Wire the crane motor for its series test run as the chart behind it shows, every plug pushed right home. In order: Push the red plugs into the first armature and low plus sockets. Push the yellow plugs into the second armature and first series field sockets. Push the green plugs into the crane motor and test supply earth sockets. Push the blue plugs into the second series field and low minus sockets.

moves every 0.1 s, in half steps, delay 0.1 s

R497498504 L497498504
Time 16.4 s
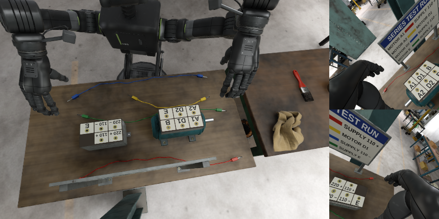C569 R425621305500600500492500400096t515488623i521606624m504606625r487607622l472604602e377614376 L554606318500600500508500600096t515512623i521394624m504394625r487393622l472396602e579617386

Lm500502500
Li498500500m500519499r500511501l500502501
Li496500500m500544485r500542494l502524507
Li495500500m501556462r502564467l506554496
Li496500500m502543456r503553448l507562468
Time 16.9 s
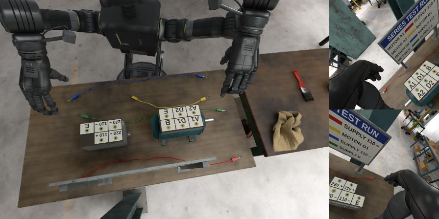C569 R425621305500600500492500400096t515488623i521606624m504606625r487607622l472604602e377614376 L554607318500600500508500600087t515512623i518395624m504426619r487420621l473409608e579617386

Lm502520467r502526452l504540454
Lm501505486l502514464
Lm501502493r500500492
Lm500500495r500499497l501500497
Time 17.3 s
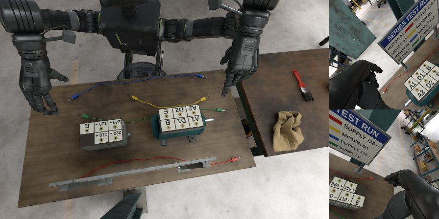C569 R425621305500600500492500400096t515488623i521606624m504606625r487607622l472604602e377614376 L554607318500600500508500600072t515512623i515395624m506457579r490461568l478462565e579617386

Rm500498500 Ll501500498
Ri498500500m500481499r500489501l500498501 Ll501500498
Ri496500500m500456485r500458494l502476507
Ri495500500m502444462r502436467l506446496 Ll500500498
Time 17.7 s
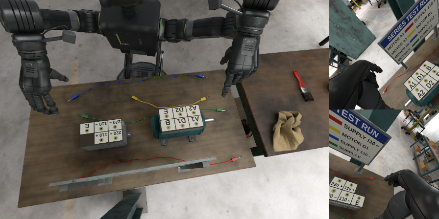C569 R425621305500600500492500400096t515488623i520606624m504595625r487601622l472603603e377614376 L554607318500600500508500600072t515512623i515395624m506456574r490460566l479462562e579617386

Ri496500500m502457456r503447447l507438468
Rm502480467r502475452l504460454
Ll500499499
Rm500498493l501500485
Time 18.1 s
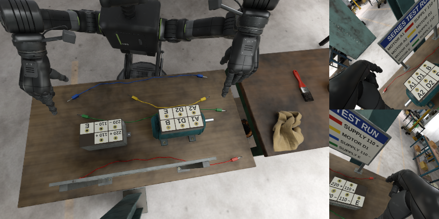C569 R425621305500600500492500400072t515488623i516605624m506544580r490540571l478538570e377614376 L554607318500600500508500600072t515512623i515395624m506456574r490460566l479462561e579617386

Ri500497501m500500495r500500497l501500494 Li500503501
Rt500506501i500489501l501500496 Lt500494501i500511501
Rt500511501i500484501 Lt500489501i500516501
Rt500512501i500486500 Lt500488501i500514500
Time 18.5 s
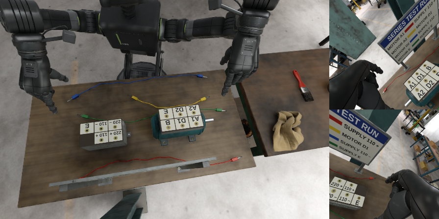C569 R425621305500600500492500400065t515491624i515598625m506543574r490540566l479539560e377614376 L554607318500600500508500600065t515509624i515402625m506456574r490460566l478461560e579617386

Rt500513500i500488500 Lt500487500i500512500
Rt500513500i500487500 Lt500487500i500513500
Rt500513500i500494500 Lt500487500i500506500
Rt500512500i500495500 Lt500488500i500505500
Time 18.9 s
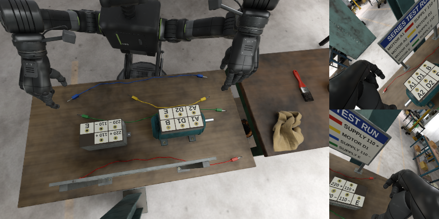C569 R425621305500600500492500400041t515507624i515581625m506544574r490540566l479539560e377614376 L554607318500600500508500600040t515493624i515419625m506456574r490460566l478461560e579617386

Rt500505500i500495500 Lt500495500i500505500
Rt501518498i502479497m500500498r500501498l500500498 Lt501482498i502521497m500500498r500500498l501500498
Rt500501500i500498500m501500500r500500501l501500500 Lt500499500i500502500m500500501r500501500l501500500
Rt500511499i500491499m500500499r500500499l500500499 Lt500490499i500508499m500500499r500500499l500500499
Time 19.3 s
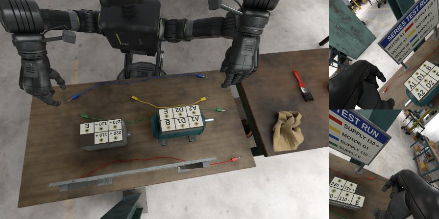C569 R425621305500600500492500400020t516521624i516568624m506544573r490540565l479539559e377614376 L554607318500600500508500600020t516479624i516432624m506456573r490459565l479461559e579617386

Rt499494501i498510502m500500501r500500501l500500501 Lt499506501i498490502m500500501r500500501l500500501
Ri499506501 Li499494501
Rm500500501r500500501 Lr500500501
hold
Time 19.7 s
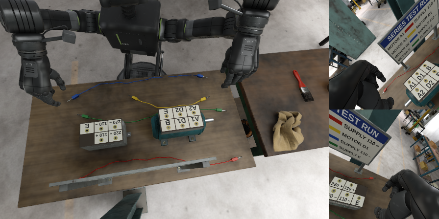C569 R425621305500600500492500400026t515519624i515575626m506543574r490540565l478539560e377614376 L554607318500600500508500600026t515482624i515425626m506457574r490460566l479461560e579617386

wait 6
R497496504 L497494504
L496494504
L496494504
R497498504
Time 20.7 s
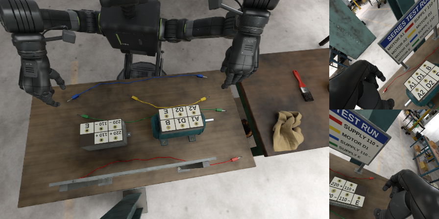C569 R425621305500600500492500400028t515517625i515576626m506543574r490540566l478539560e377614376 L554606318500600500508500600028t515483625i515423626m506457574r490460566l479461560e579617386

R497498504
hold
B501499501
B506494509
B517484522
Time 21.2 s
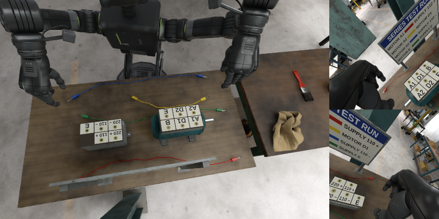C569 R425621305500600500492500400028t515517625i515576626m506543574r490540566l478539560e377614376 L554606318500600500507500600028t515483625i515423626m506457574r490460566l479461560e579617386

B529473538
B538465549
B542461554
B542462553
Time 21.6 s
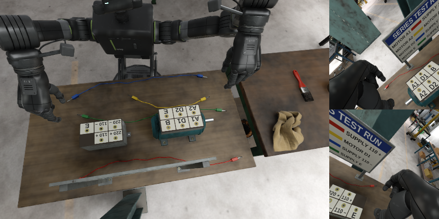C569 R428621290500600500504500400028t515517625i515576626m506543574r490540566l478539560e374614358 L555606317500600500496500600028t515483625i515423626m506457574r490460566l479461560e574617387

B536468546
B526477534
B513488519
hold
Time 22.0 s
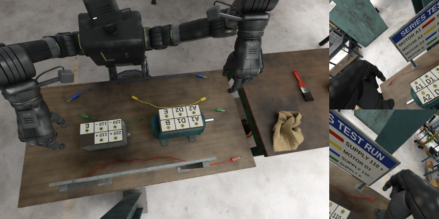C569 R435622272500600501516501401028t515517625i515576626m506543574r490540566l478539560e373614332 L557606315500600501484499599028t515483625i515423626m506457574r490460566l479461560e567617388

hold
hold
hold
hold
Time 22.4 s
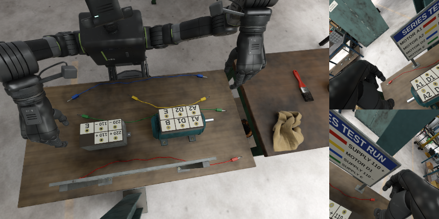C569 R436620275500600500516500401028t515517625i515576626m506543574r490540566l478539560e373613331 L558606317499600500484500599028t515483625i515423626m506457574r490460566l479461560e567617389

hold
hold
hold
hold
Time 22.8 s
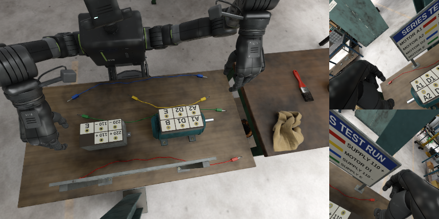C569 R436621273500600500516500401028t515517625i515576626m506543574r490540566l478539560e373614331 L558606316500600500484500599028t515483625i515423626m506457574r490460566l479461560e567617388

hold
hold
R490516494t500504500i500496500 L507518487500500496500t500496500i500504500
R481534485498498501500t501510499i501491499m500500499r500500499l501500499 L519540475501498493500t501490499i501510499m500500499r500500499l500500499
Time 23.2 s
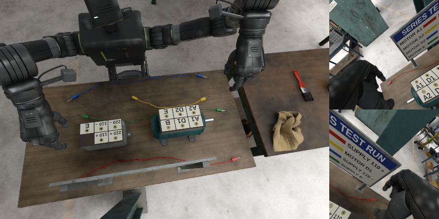C569 R436621273500600500516500401028t515517625i515576626m506543574r490540566l478539560e373614331 L558606316500600500484500599028t515483625i515423626m506457574r490460566l479461560e567617388

R472556471497496504500t500503500i500497500m500500501r500500501l501500500 L533568459504496489500t500497500i500503500m500500501r500500501l501500500
R469566464497492508500t501510498i501491498m500500499r500500499l500500499 L538582447503496487500t501491498i501509498m500500499r500500499l500500499
R464574460498490510500t500498500i499502500m500500501r500500501l500500501 L543592443504496485500t500502500i499498500m500500501r500500501l501500500
R461578457496488511500 L545596442503498483500e518538491
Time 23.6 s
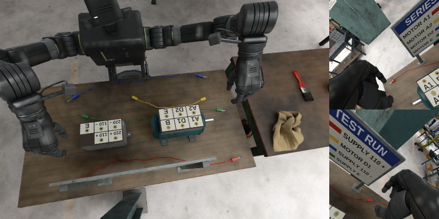C569 R431632268496600499519499402016t515525624i516569625m506543574r490540566l479539559e368619329 L565619308507600502482499598016t515475624i516431625m506457574r490460566l479461559e570622387

R460580455496488511500 L545596444503496483500
R461580457496488511500 L545596444501496484500
R462582456497486513500 L545598442501496484500
R465584457497486513500l500500499 L545598442503496483500
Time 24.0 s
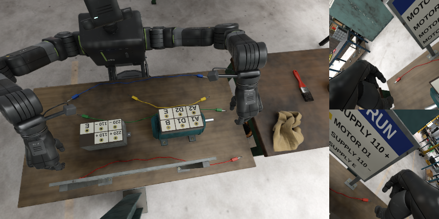C569 R424647259490599496527499404021t515522624i515572625m506543574r490540566l479539560e362627326 L574638297517598505479499598021t515478624i515428625m506457574r490460566l479461559e573629385

R468584458499486512500 L543598443503496483500e502530472
R468584458499486512500 L543596443503496483500e498526474
R469586460499486512500 L544598444501496484500e496524470
R469588460500486513500 L544600444501496484500
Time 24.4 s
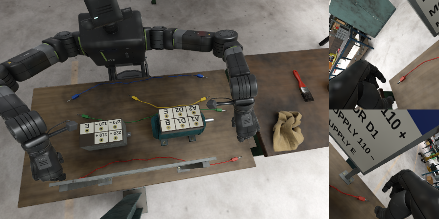C569 R418663250482598494536501407021t515522624i515572625m506543574r490540566l478539559e359635324 L584657286527596508477499597021t515478624i515428625m506457574r490460566l479461559e574635380

R472590463500486513500 L544602444504496485500
R478592464502484513500 L542602445504496485500
R484594468502484513500 L540602446503496483500
R488594472502484513500 L539602449501496484500
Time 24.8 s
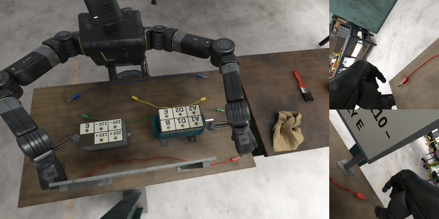C569 R413681243474596493545505411021t515522624i515572625m506543574r490540566l478539559e358643322 L593676275536593511474498597021t515478624i515428625m506457574r490460566l479461559e572641372

R497594481502484513500 L538604452501498484500e475540446
R508586489501486511500 L534600456501498484500e471540443
R515572499502488508500 L526588467502498486500e472538454
R521554507501490506500 L516572478502498490500e478536464
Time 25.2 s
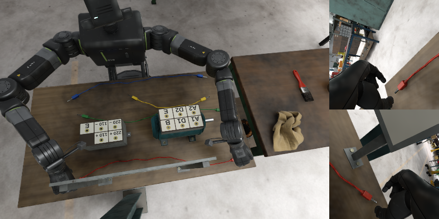C569 R413698239467594491552510415021t515522624i515572625m506543574r490540566l478539559e360651319 L600696266545588514472499596021t515478624i515428625m506457574r490460566l479461559e568648363

R515530508 L508542489499498494500
L501516497
R497500504500500500500
hold
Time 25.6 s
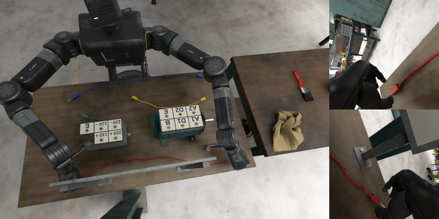C569 R416704239465593490555512417021t515522624i515572625m506543574r490540566l478539559e361654318 L602704264548586515471500596021t515478624i515428625m506457574r490460566l479461559e566653359

hold
R496518502t500505500i500495500 L499516503501502502500t500495500i500505500
R496534502e506510495 L497532504
R495540503 L497540504500502500500
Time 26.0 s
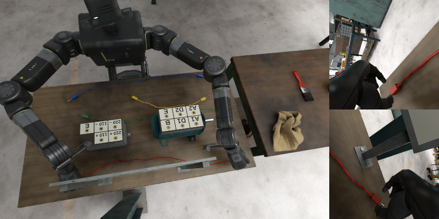C569 R415706240465593491555512417019t515524624i515570625m506543574r490540566l478539559e361654318 L602706264548587514472500596018t515476624i515430625m506457574r490460566l479461559e566653359

R498528501500500500500t500504500i500495500 L497530504t500496500i500505500
R499516503t500503500i500495500 L499516503t500497500i500505500
R499506503t500503500i500495500 Lt500497500i500505500
Rt500504500i501495500 Lt500496500i501505500
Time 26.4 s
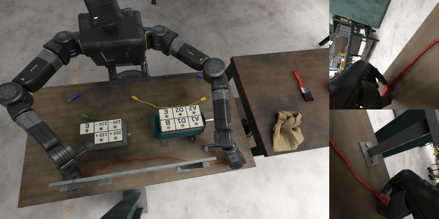C569 R415711239465593491555512417011t515528624i515565625m506543574r490540566l478539559e361656318 L602712264548586514472500596011t515472624i515436625m506457574r490460566l479461559e566656359

Ri501495500 Li501505500
Rt500504500i501495500 Lt500496500i501505500
Rt499504500i500494500 Lt500496500i500505500
Rt500501500i500498499 Lt500498499i500503499
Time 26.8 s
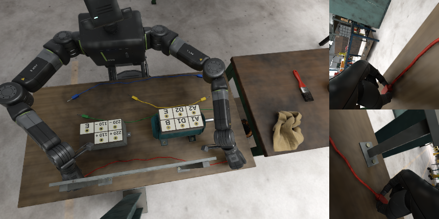C569 R415711240465593491555512417006t515531624i516561626m506543574r490540566l478539559e361656318 L602712264548587514472500596005t515469624i516440626m506457574r490460566l479461559e566656359

Rt500505498i501493497m500500499r500500499 Lt500493498i501508497m500500498r500500498l500500499
Rt501510497i502489496m500500497r500500497l501500497 Lt501488496i502512495m500500497r500500497l500500497
R498500501t501511497
Rt501506498i501494498m500500497r500500497 L497496504t501487496i502512496m500500497r500500497
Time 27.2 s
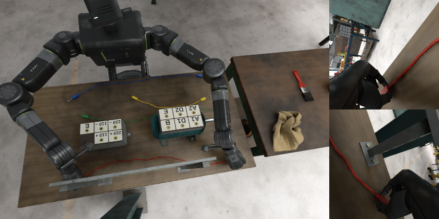C569 R415711240465593491555512417004t515532624i516559625m506544573r490540565l479539558e361656318 L602712264548587514472500596004t515468624i516442625m506456572r490460564l479461558e566656359

Rt501507498i501493498m500500497r500500497l501501498 Lm500500497r500500497l501499498
Rt501509497i501492497m500500497l501501498 Lm500500497l501499498
R499488503501502497500t501507498i501494498m500500497r500500497l500501498 L497484504497500504500t502483495i503516494m500500497r500500497l501499498
R501466506503504492500t501510497i501492497m500500497r500500497l500500498 L494460505496498509500t502482494i503517493m500500497r500500497l500500498
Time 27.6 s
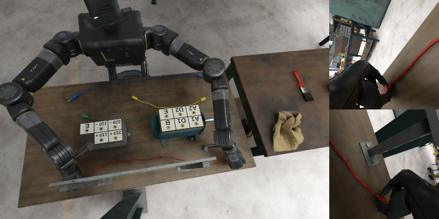C569 R415711239465593491555512417004t515532624i516559625m506544569r490540561l479540555e361656318 L602712264548587514472500596004t515468624i516442625m506456569r490460561l479460555e566656359

R503444510504510482500t501507498i501493498m500500497l500500498 L489434510490496516500m500500497l500500498
R505432513506514472500m500500497r500501497l500501498 L481420516484494526500i502518493m500500497r500499497l500500498
R505436518508516467500m500500497l500501498 L477418525480490532500e524470539
R507440519509516464500m500500497 L471420528480490537500m500500497l500499498
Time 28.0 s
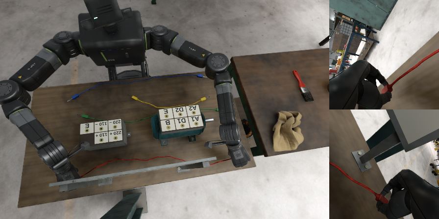C569 R417702241477597496551509414005t515532624i516559625m507544566r490540558l479541553e359653319 L600701266537593508469504595003t515467624i517442625m506456565r490460558l479460553e569653363

R508442521511516463500 L467424528482490536500
R509442522510516462500m500501498r500501499l500501499 L463428530482490536500m500499498r500499499
R511442526510514462500 L461430533481490534500
R512444528508512462500 L460430536480490535500
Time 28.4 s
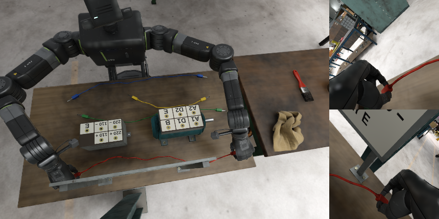C569 R419692245501600504543504410005t515532624i516559625m507544563r490541557l478542551e354652321 L593687270515599498462508592003t515467624i517442625m506456563r490459557l478459551e574649372

R515446530508512462500r499502499 L460432536480490535500t503482494r499498499l500499500
R516450532509512460500 L457434535480490537500
R518454536509510460500 L455438536482490536500
R518456536509508460500 L454438537482490536500e518500545
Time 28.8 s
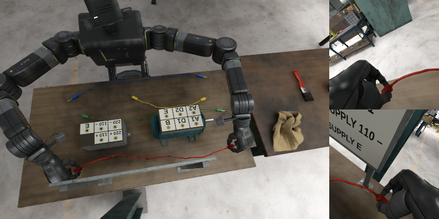C569 R423682251526596509536499407005t515532624i516559625m507545563r490543556l478542551e349653325 L584675276493598484453511588004t515467624i517442625m506455563r490457556l478458551e578648382

R519456538510508462500 L454442539481490534500e513500547
R521458541512508461500 L453442539480490535500
R522460543511506459500 L451446540480490535500
R524464544511504459500 L448446539480490537500
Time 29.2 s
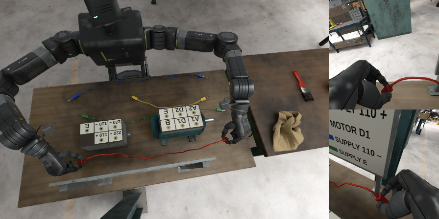C569 R428674258549586513531497405005t515532624i516559625m507545563r490543556l478542551e343655328 L575664282473592470445511583004t515467624i517442625m506455563r490457556l478458551e581649391

R525466546511504459500 L446448540482490536500
R526470547512504461500 L446452543482490536500
R525474550512502461500e472514525 L444454544480490535500
R527478549512500461500 L442460545480490535500
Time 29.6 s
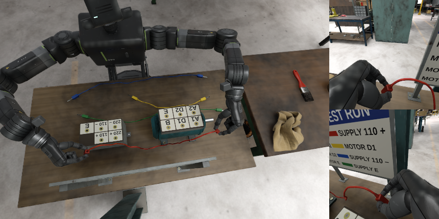C569 R434667267570569517527496404005t515532624i516559625m507545563r490543556l478542551e337658333 L564655289456579457437508578004t515467624i517442625m506455563r490457556l478458551e583651399

R528486551513500460500 L440466546480492535500
R529496553513500460500 L437476548482492536500
R522510549512500462500 L443498542483492533500t504482494
R512530541512498467500 L455524531485492528500
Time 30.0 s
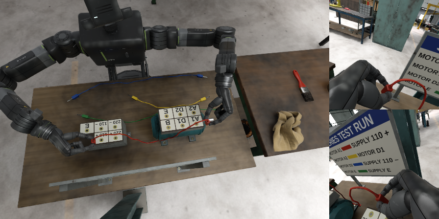C569 R440665277585547522526498403005t515532624i516559625m507545563r490543556l478542551e333662337 L552649297443560444431503573004t515467624i517442625m506455563r490457556l478458551e585655408

R502534526509498478500 L472536521488494521500
R500522513505498488500
L496506504
R499498503
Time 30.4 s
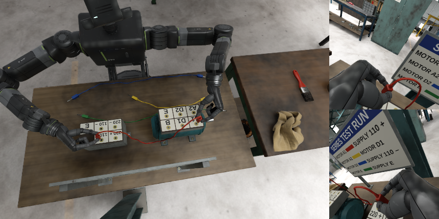C569 R441669281590535525527500404005t515532624i516559625m507545563r490543556l478542551e330668341 L547653300439550438429500570004t516467624i517442625m506455563r490457556l478458551e585660416

hold
hold
hold
R501498502
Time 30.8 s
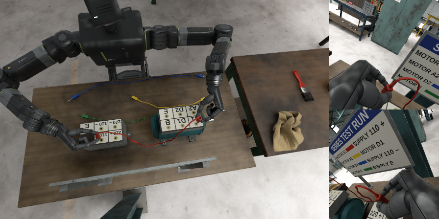C569 R441669281590535525527500404005t515532624i516559625m507545563r490543556l478542551e330668341 L547653300439550438429500570004t516467624i517442625m506455563r490457556l478458551e585660416

hold
hold
hold
hold
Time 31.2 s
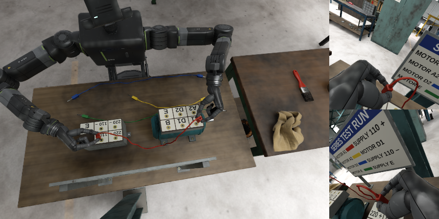C569 R441669281590535525527500404005t515532624i516559625m507545563r490543556l478542551e330668340 L547653300439550438429500570004t516467624i517442625m506455563r490457556l478458551e585660416

hold
R500502500499500498500 L501506502499500503500
R500508500496500497500 L503512501498500505500
R500512500 L503516501
R498512501 L501514502
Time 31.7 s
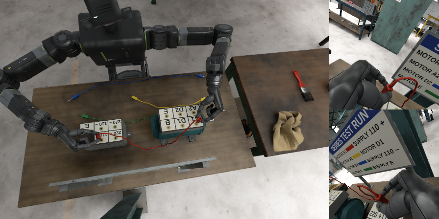C569 R441670281591534525527499404005t515532624i516559625m507545563r490543556l478542551e330669340 L548655300438548438429499570004t516467624i517442625m506455563r490457556l478458551e585660416

R498510501 L499512503501500502500
R498510501 L499514503
R496506500498500505500 L498514501
R491504500497500513500 L498514501
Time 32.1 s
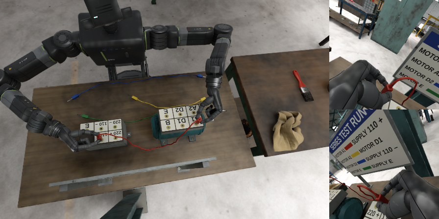C569 R441673281591534525527498404005t515532624i516559625m507545563r490543556l478542551e330670341 L548658300437548438429498570004t516467624i517442625m506455563r490457556l478458551e585661417

R491504500496500513500 L499508503
R494506501496500511500
R498506501 L499502503
hold
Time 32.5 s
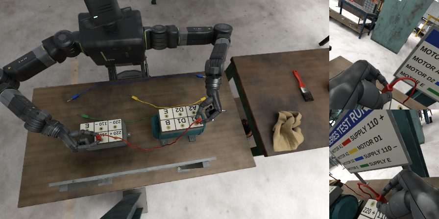C569 R440674281588541524527498404005t516532624i516559625m507545563r490543556l478542551e330669341 L548659300437547438429498570004t517467624i517442625m506455563r490457556l478458551e585661418

hold
Rt500509498i501491497
Rt500511497i502489496
R499502503497500508500t501518494i503482493m500500501 L498502501506500495500t504474489i503525488
R502506504496500522500t502527488i505473487 L497506499513500487500t505469485i505530484
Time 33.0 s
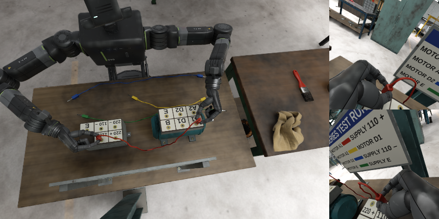C569 R440674280588542524527498404005t516533624i516559625m507545563r490543556l478542551e330669340 L548659300437547438429498570004t517467624i518442625m506455563r490457556l478458551e585661418

R502510504492500533500t503531486i506470485 L497510499521500478500t505468485i505531484
R504514503490500538500 L495514498524500477500
R504516503491500540500t502529487i505469484m500500499e515464481 L495518498526500476500t504469486
R504512503491500540500 L493512499524500477500e497478459
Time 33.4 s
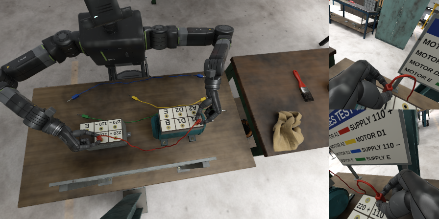C569 R440676281578559521527498404003t517534623i516559625m507545563r490543556l478542551e332665338 L548661299444561444428498570003t518466624i516442625m506455563r490457556l478458551e585659414

R502522504492500533500 L496524500521500480500e497482468
R501536502495500521500 L496538500e500492487
R499544503 L498544501e502504499
L496542500508500498500t499468486i506531484e503506501
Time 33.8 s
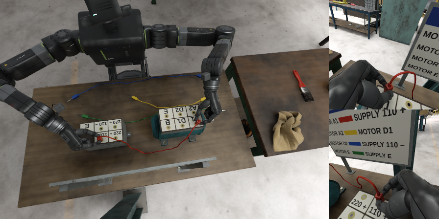C569 R440678281568572516527496404003t519534623i517559625m507545563r490543556l478542551e334659336 L548663300451571450428500570003t520466624i516442625m506455563r490457556l478458551e585656408

Le502504499
hold
hold
hold
